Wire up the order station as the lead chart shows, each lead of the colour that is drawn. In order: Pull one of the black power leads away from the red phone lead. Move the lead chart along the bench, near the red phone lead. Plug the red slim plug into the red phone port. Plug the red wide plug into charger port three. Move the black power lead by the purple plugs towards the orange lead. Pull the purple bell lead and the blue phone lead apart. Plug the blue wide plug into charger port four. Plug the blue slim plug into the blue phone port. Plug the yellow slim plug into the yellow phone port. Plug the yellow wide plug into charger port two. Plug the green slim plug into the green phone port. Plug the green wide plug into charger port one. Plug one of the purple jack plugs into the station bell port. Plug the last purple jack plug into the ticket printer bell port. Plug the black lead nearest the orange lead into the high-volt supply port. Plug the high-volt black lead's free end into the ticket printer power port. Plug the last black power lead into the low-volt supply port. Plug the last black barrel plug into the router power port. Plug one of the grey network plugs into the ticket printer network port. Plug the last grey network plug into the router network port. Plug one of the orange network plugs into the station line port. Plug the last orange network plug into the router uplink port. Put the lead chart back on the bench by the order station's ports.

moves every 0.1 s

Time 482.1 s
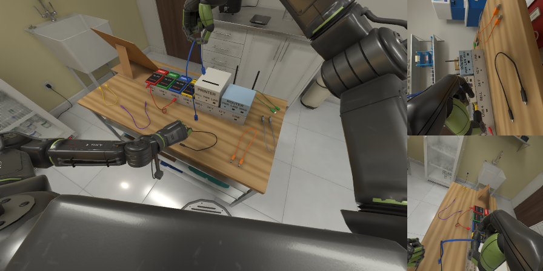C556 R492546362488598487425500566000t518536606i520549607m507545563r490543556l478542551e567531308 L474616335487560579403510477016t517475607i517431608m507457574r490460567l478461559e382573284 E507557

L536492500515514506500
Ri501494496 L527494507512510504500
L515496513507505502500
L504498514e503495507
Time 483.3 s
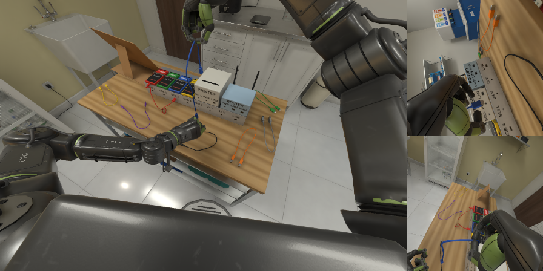C556 R492546362488598487425500566000t518536606i521549608m507545563r490543556l478542551e567531308 L485613341497544590400505494016t517475607i517431608m507457574r490460567l478461559e388577291 E507557

R504499498
hold
R501499498
hold
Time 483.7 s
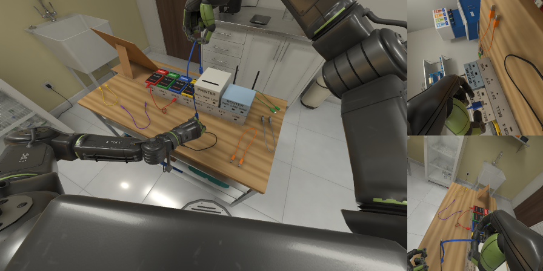C556 R493546362488598487425500566000t518536606i521549608m507545563r490543556l478542551e567531308 L486613341497544590400506494016t517475607i517431608m507457574r490460567l478461559e389577292 E507557

hold
L505498508501500501500
L509498517
L511497521502500501500
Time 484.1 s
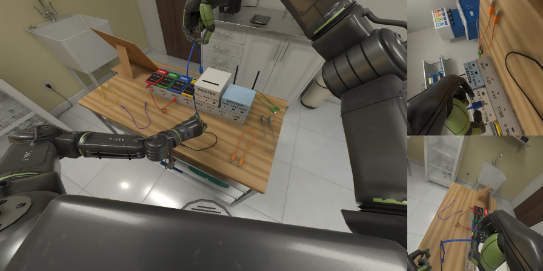C556 R492546362488598487425500566000t518536606i521549608m507545563r490543556l478542551e567532309 L488613345496543590400505494016t517475607i517431608m507457574r490460567l478461559e391577294 E507557

L510497521502499501500
L506498518501499501500
L503498514
L501498510
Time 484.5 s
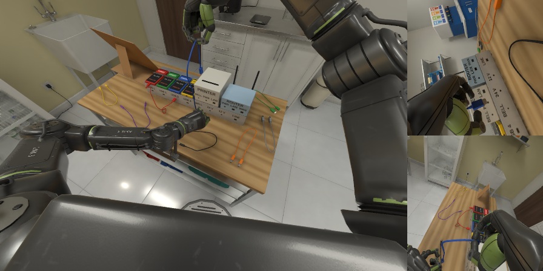C556 R492546362488598487425500566000t518536606i521549608m507545563r490543556l478542551e567531308 L490612353495542591400504493016t517475607i517431608m507457574r490460567l478461559e394577297 E507557

L500499509
L500499505
hold
hold
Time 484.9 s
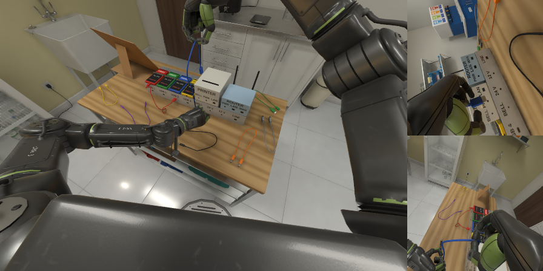C556 R492546362488598487425500566000t518536606i521549608m507545563r490543556l478542551e567531308 L490612356495542591400504493016t517475607i517431608m507457574r490460567l478461559e394576298 E507557

hold
L502498499
L503499500t500495500i501505500
L502499500
Li501505500
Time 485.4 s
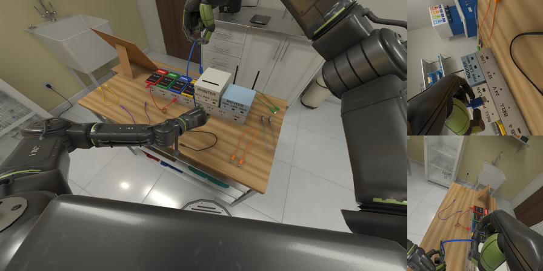C556 R492546362488598487425500566000t518536606i521549608m507545563r490543556l478542551e567531308 L490612356495542591400504493010t517471607i518435608m507457574r490460567l478461559e395576298 E507557

Lt500498500i500505500
Li500505500
Lt500498500i500505500
Lt500497500i501505500
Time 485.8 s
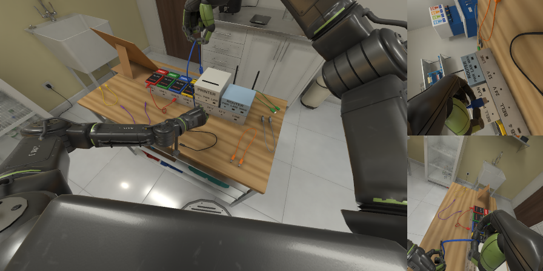C556 R492546362488598487425500566000t518536606i521549608m507545563r490543556l478542551e567531308 L490612356495542591400504493006t517469607i518440608m507457574r490460567l478461559e395576298 E507557

Lt500499499i500501499
Lt501499498i501503498r500500499
Lt501496497i501505496m500500497r500500497l501500498
Lt501494497i501507496
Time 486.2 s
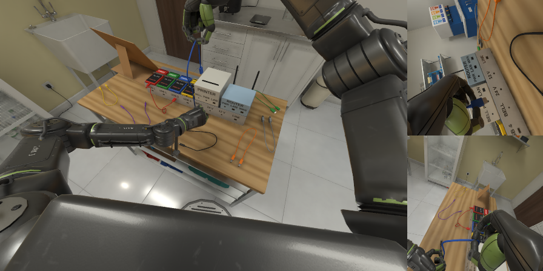C556 R492546362488598487425500566000t518536606i521549608m507545563r490543556l478542551e567531308 L490612356495542591400504493004t518468606i518441608m507457572r490460565l479461558e395576298 E507557

Li501506497m500500497r500500497l501499497
Lt500494498i501508497m500500497r500500497
Lm500500497r500500497l500500498
Lm500500497r500500497l500500498
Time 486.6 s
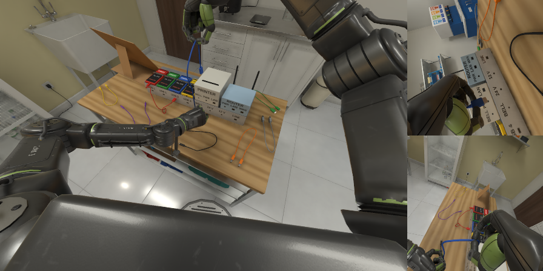C556 R492546362488598487425500566000t518536606i521549608m507545563r490543556l478542551e567531308 L490612356495542591400504493003t518467606i518441608m507456569r490460561l479460555e395576298 E507557

R503500498t501507497i501493495 Lt500492496i502510494m500500497r500500497l500500498
R511504495503502501500t501510495i501490493 Lt501486492i503516490m500500497l500499498
R520510492505504503500 Lt502480488i505520486m500500497r500499498l500499498
R531516489506507505500 Lr500499498l500499498
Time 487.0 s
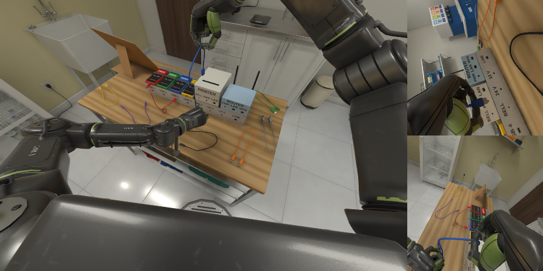C556 R498549360485599492428495569000t518536606i520549608m507545563r490543556l478542551e575535307 L490612356495542591400504493003t518467606i519441608m507456565r490460558l478459553e395576298 E507557

R537521487508509506500t501510495i502490493e554524482 Lt502479488i504522485m500499498l500499498
R538526485509509507500e555527476 L501498500497500500500r500499498
R535530485508508506500 L500496500494501499500
R531535487507507505500 L498495500492501498500
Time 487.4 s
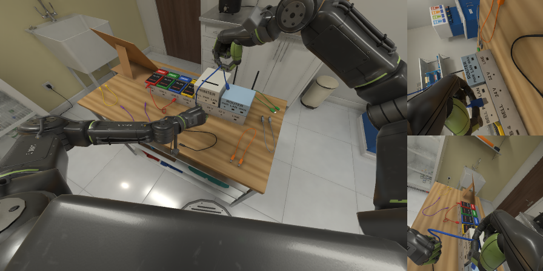C556 R513562356476597507439479576000t518536606i520549608m507545563r490543556l478542551e597546298 L490612356496547588400504494003t517467606i518442609m507455563r490459556l478458551e394575299 E507557

R527537489507507505500 L498495500490501497500m500499499r499498499e497483505
R524540491507507505500 L498495501488501497500
R520542493507507505500 L498494502487501497500
R514544496507508505500 L498493502486501496500
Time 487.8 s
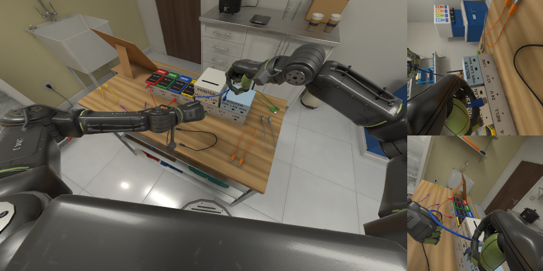C556 R522580353470593520449466579000t518536606i520549608m507545563r490543556l478542551e611560285 L489611357500562578401508494003t517467606i518442608m507454563r489457556l478458551e392567301 E507557

R507546499507508505500 L497493501485501496500
R500546503507507505500 L497493501484502496500
R495545506507507505500 L497493502484502496500
R491542508506506504500t501511494i502489492 L497493503484501496500t504478487
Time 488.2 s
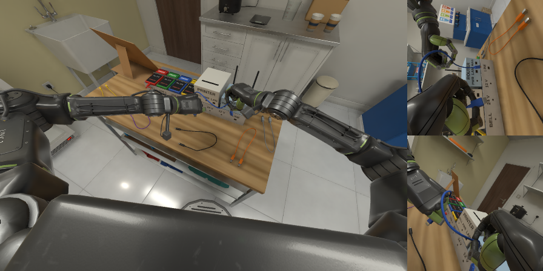C556 R522600355465588533461455580000t518536606i520549608m507545563r490543556l478542551e611576278 L488609357506579561401513494003t517467606i518442608m507454563r489457556l478458551e391557302 E507557

R487537509505505503500t501513493i503487491e483534497 L497492502484501496500
R485530510503504502500i502488491 L497491502484502496500
R483524510502502501500t501512494i502489492 L496491503485501496500
R480520511t501510495i502490493 L495490503485501497500e503484502
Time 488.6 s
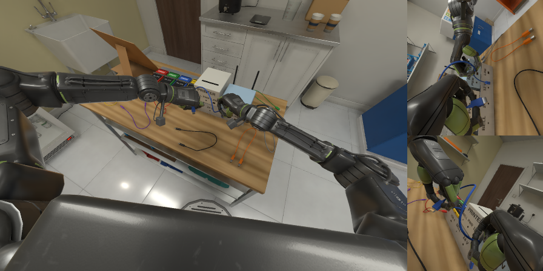C556 R514613360464586537465451580000t518537606i520549607m507545563r490543556l478542551e603588278 L487606358512590542402517492003t517467606i518442608m507454563r489457556l478458551e393544304 E507557

R479519511 L495489503485501497500
R480516510 L495486503486502496500
R485512508 L494484502487502496500
R491507504 L494484502488501497500
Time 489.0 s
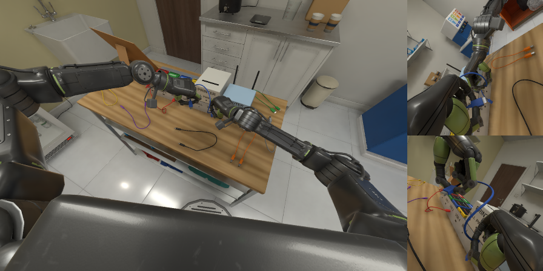C556 R507619364464586538465450579000t518536606i520549607m507545563r490543556l478542551e595594281 L484600360518596523403521491003t517467607i518442608m507454563r489457556l478458551e393545304 E507557

L495485503490501498500
L497488502493501498500
L498490501494501499500
L498494500496500499500
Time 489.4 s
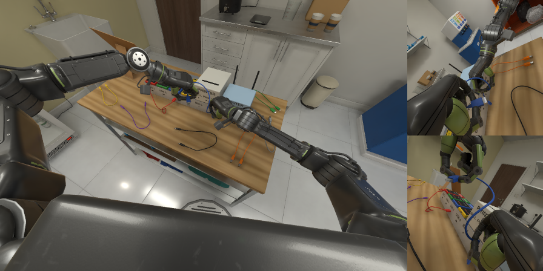C556 R506620364464585538465450579000t518536606i520549607m507545563r490543556l478542551e594595282 L482595361521597512403522490003t517467607i518442608m507454563r489457556l478458551e393546304 E507557

hold
L500499499
hold
hold
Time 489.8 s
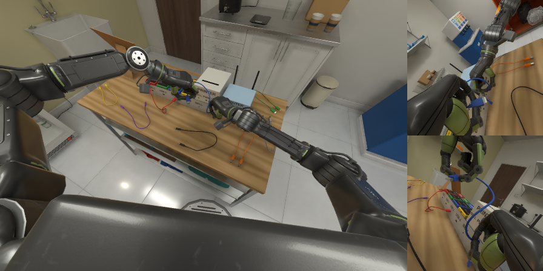C556 R506620364464585538465450579000t518536606i520549607m507545563r490543556l478542551e594595282 L482595361521597512403523489003t517467607i518442608m507454563r489457556l478458551e393546304 E507557

hold
hold
hold
hold
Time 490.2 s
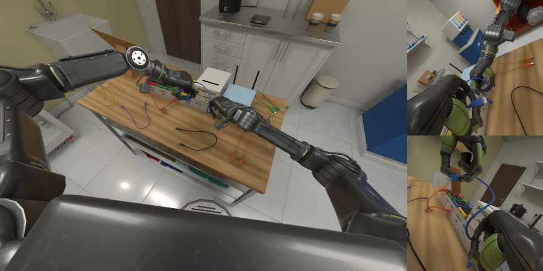C556 R506620364464585538465450579000t518536606i520549607m507545563r490543556l478542551e594595282 L482595361521597512403523489003t517467607i518442608m507454563r489457556l478458551e393546304 E507557

hold
hold
L499498499499495500500
L498498500498489499500
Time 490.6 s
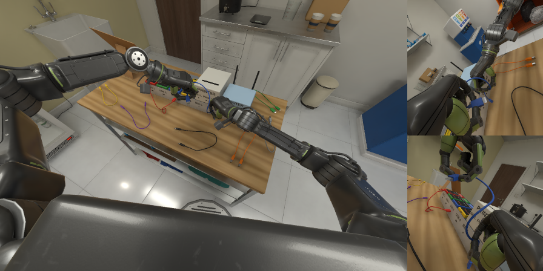C556 R506620364464585538465450579000t518536606i520549607m507545563r490543556l478542551e594595281 L482595361521597512404523484003t517467607i518442608m507454563r489457556l478458551e393545304 E507557

L496496502497482498500e494487494
L495496503495478497500e495482494
L494496503495475497500
L494497503495474497500
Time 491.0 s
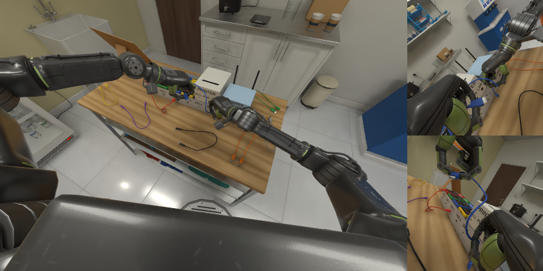C556 R506619364464585538465450579000t518536606i520549607m507545563r490543556l478542551e594594282 L479594363521597512416524452003t517467607i518442608m507454563r489457556l478458551e390538301 E507557

R501498499 L495495503495475497500
L496497502495477497500e499493498
L497497502495476497500e496510499
L495498503494473497500
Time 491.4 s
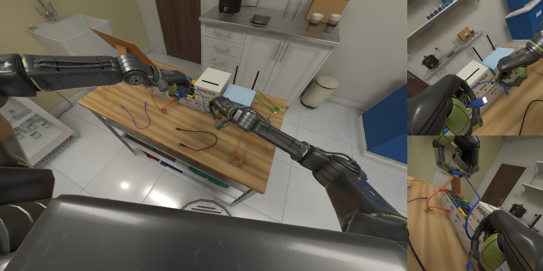C556 R507620364464585538465450579000t518536606i520549607m507545563r490543556l478542551e594595282 L477594364521597512440523423003t517467607i518442608m507454563r489457556l478458551e389535299 E507557

L495497503494472497500
L497496502495472497500
L498498501495472497500
L498499501495473497500
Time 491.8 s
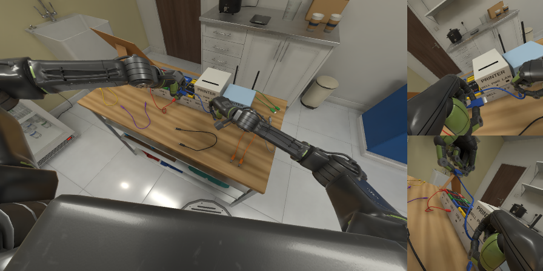C556 R506620364464585538465450579000t518536606i520549607m507545563r490543556l478542551e594595282 L475593365521597512477517404003t517467607i518442608m507454563r489457556l478458551e390538301 E507557

L499499500496479498500
L500498499498489499500
hold
hold
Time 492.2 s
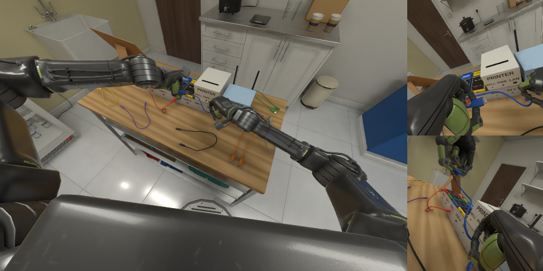C556 R506620364464585538465450579000t518536606i520549607m507545563r490543556l478542551e594595282 L475593365521597513492515401003t517467607i518442608m507454563r489457556l478458551e393538303 E507557

hold
hold
R505499502 L499500500497489499500
R510498504 L498501500495478497500e515496511
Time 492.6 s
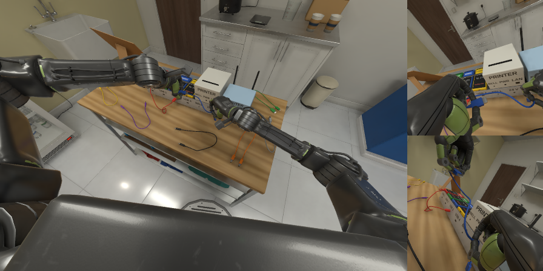C556 R508620365465586538465450579000t518536606i520549607m507545563r490543556l478542551e594594282 L475593366521597512503512401003t517467607i518442608m507454563r489457556l478458551e394538304 E507557

R511498504 L499502500495473497500
R509498503 L499502501495472497500
L498504500494473497500
R501499500 L497506500494473497500
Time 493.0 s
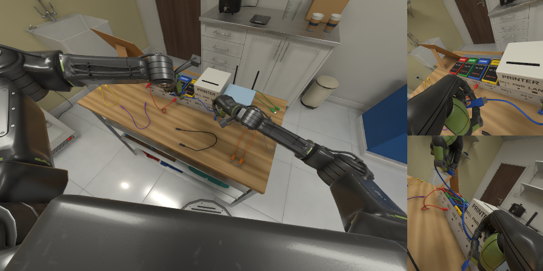C556 R510619367464585538465450579000t518536606i520549607m507545563r490543556l478542551e596593282 L473595366521597512543502410003t517467607i518442608m507454563r489457556l478458551e401538310 E507557

R500499499 L497510501495473497500e521504513
L496514503496473497500e521504512
L494524505499474497500
L491535508502477498500
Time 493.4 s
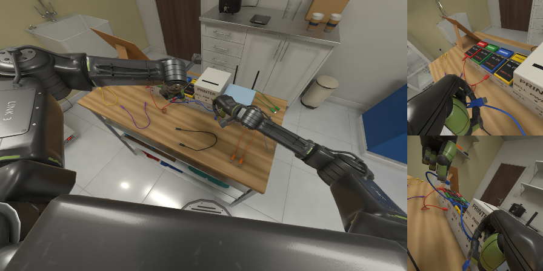C556 R510619367464585538465450579000t518536606i520549607m507545563r490543556l478542551e596592282 L471604369521596517575496434003t517467607i518442608m507454563r489457556l478458551e409541315 E507557

L489544510506482499500
L488547512509487499500
L488548512510489499500e510528503
L488548512510489500500e514528503
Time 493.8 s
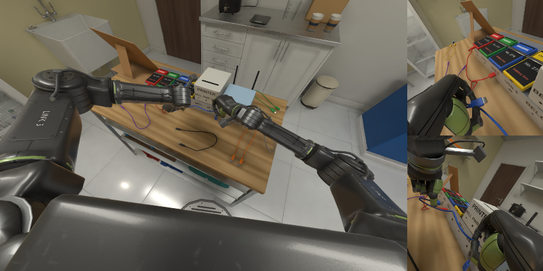C556 R510619367464585538465450579000t518536606i520549607m507545563r490543556l478542551e596593282 L466625375517593532587501451003t517467607i518442608m507454563r489457556l478458551e414553317 E507557

L494543514508492500500e517527503
L499536516505495500500
L503525515503497500500
L505515511
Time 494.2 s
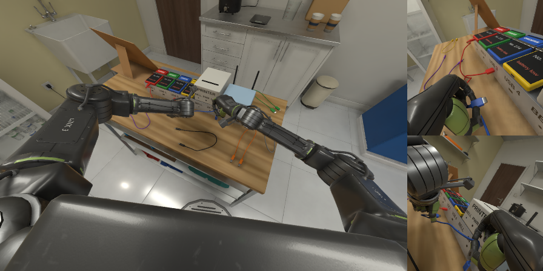C556 R510620367464585538465450579000t518536606i520549607m507545563r490543556l478542551e596593281 L465640382514591539590504457003t517467607i518442608m507454563r489457556l478458551e421564318 E507557

L503506506
hold
L500498499
L500498499
